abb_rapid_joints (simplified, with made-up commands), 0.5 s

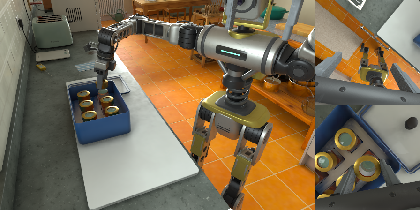R joints 96 90 -90 117 -102 93 -98, 362 -451 139, 14 -20 -97, -83 -56 0, 53. L joints 163 20 -133 73 -28 108 -144, 369 163 480, 0 0 -100, 0 -100 0, 110. Torso joints 471. Base. Camera 878 343 615, -62 -56 -54, -67 74 -1
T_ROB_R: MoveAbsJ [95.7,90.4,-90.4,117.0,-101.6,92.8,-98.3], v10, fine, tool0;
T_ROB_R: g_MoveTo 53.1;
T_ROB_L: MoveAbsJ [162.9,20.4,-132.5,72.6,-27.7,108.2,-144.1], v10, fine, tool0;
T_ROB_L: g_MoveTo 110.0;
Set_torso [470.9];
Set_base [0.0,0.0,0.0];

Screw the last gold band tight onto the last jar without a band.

T_ROB_R: MoveAbsJ [91.7,90.7,-93.0,117.1,-104.6,87.1,-97.1], v80, fine, tool0;
T_ROB_R: g_MoveTo 43.1;
